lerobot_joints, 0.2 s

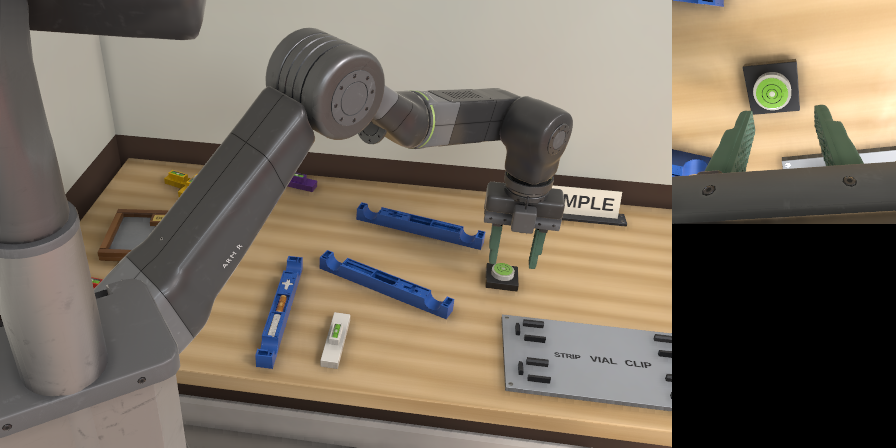R joints 78 60 44 0 75 -39, 135 -687 59, 0 0 -100, -63 -78 0, 50. Torso joints 388. Camera -533 10 760, 71 -40 -57, -48 -88 2
{"j1.pos": 78.3, "j2.pos": 60.4, "j3.pos": 44.2, "j4.pos": -0.1, "j5.pos": 75.2, "j6.pos": -39.3, "grip.pos": 46, "t1.pos": 387.5}

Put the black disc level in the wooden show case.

{"j1.pos": 78.2, "j2.pos": 60.4, "j3.pos": 44.1, "j4.pos": -0.1, "j5.pos": 75.4, "j6.pos": -39.2, "grip.pos": 46, "t1.pos": 387.5}
